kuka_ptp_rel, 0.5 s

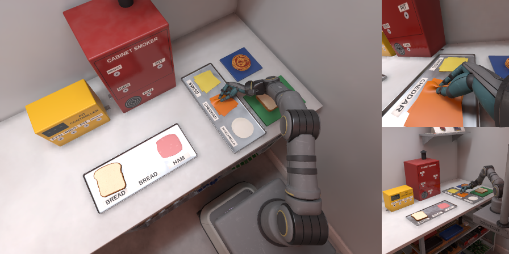R joints 32 64 -4 69 -104 -66 120, 574 -129 17, -1 80 -60, 100 -1 -3, 0, tips 13 29 105, 14 43 106, 5 36 61. Torso joints 526. Base. Camera 229 239 871, 32 -20 -93, -53 -85 -1

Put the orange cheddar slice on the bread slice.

PTP_REL {A1 -0.07, A2 -2.42, A3 -0.33, A4 1.84, A5 -0.21, A6 -0.45, A7 0.52}
SET_index({index_x 0.6, index_y 0.2, index_z 1.1})
SET_middle({middle_x 0.0, middle_y 0.1, middle_z -4.7})
